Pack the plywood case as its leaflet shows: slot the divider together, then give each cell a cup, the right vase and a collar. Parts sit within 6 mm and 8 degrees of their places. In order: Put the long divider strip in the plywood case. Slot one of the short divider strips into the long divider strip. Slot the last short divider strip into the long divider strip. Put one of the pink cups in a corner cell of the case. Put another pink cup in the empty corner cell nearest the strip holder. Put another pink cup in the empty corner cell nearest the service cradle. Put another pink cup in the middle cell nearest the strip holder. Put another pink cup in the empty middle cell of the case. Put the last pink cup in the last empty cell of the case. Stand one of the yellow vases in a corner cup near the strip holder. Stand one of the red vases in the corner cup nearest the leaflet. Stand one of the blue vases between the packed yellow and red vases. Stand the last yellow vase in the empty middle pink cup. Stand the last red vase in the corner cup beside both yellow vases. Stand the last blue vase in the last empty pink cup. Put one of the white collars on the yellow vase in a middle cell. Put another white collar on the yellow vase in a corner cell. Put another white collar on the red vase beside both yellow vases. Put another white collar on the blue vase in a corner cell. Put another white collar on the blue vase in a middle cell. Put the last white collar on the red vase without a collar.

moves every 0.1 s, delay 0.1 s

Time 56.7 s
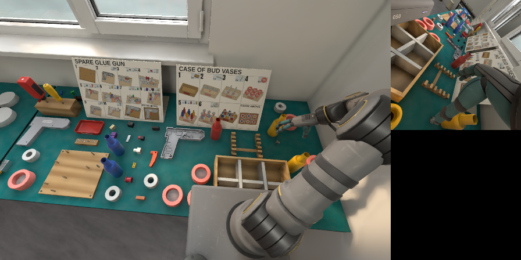C557 R590644341500600500406500534081t512489603i518589604m503589605e571556287 E504557

R488497520500521501500
R510500538500520501500
R529500549500520500500
R538500552500520500500
R543500550501520500500
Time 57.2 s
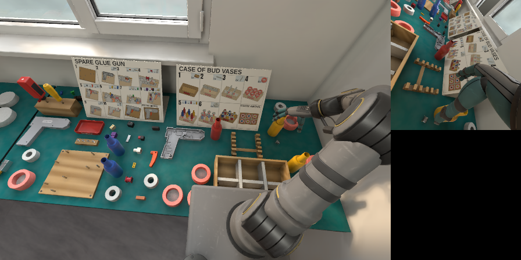C557 R593643355499600499421500561081t512489603i518589604m503589605e572558291 E504557

R545500548501520500500
R547500546501521499500
R547501545500521499500
R546506543501521499500
R542513541501522499500
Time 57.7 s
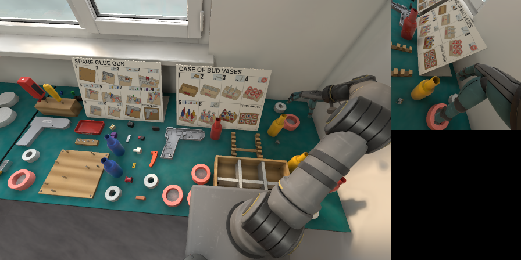C557 R613644375499600499443500582081t512489603i518589604m503589605e580573301 E504557

R535525534501522499500
R527536526501523499500
R517549516501522499500
R509557509500521499500
R504557503500519499500
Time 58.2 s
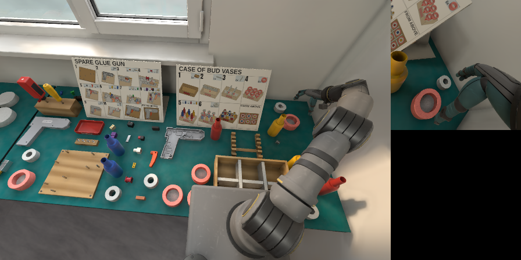C557 R623659385499600500472500596081t512489603i518589604m503589605e584586307 E504557

R502551501500516499500
R501534500500511499500
hold
hold
hold
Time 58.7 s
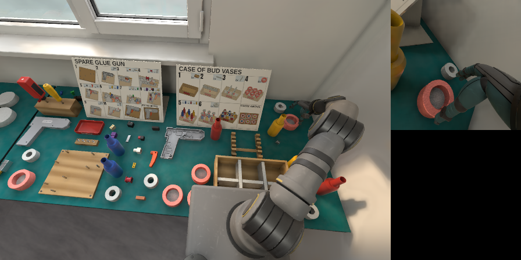C557 R624673386500600500487500599081t512489603i518589604m503589605e584590308 E504557

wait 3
Ri499500500m500495500
Ri497500500m500475496
Ri496500500m501455479
Ri496500500m502455465
Rm501472463
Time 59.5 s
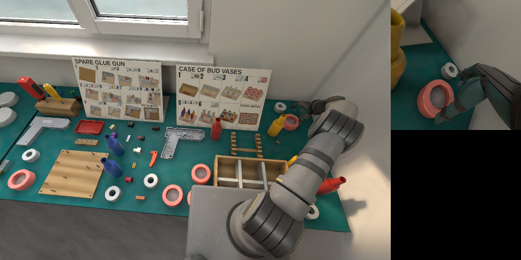C557 R624673386500600500487500599066t512489603i514589604m504547587e584590308 E504557

hold
hold
Rm500500496
R500501499
R499510499
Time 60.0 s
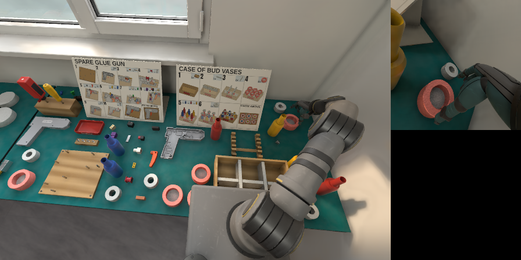C557 R624673386500600500487500599061t512490603i513589604m505537563e584590308 E504557

R499519499
R499523500
R500520500
R500517500
R500515500
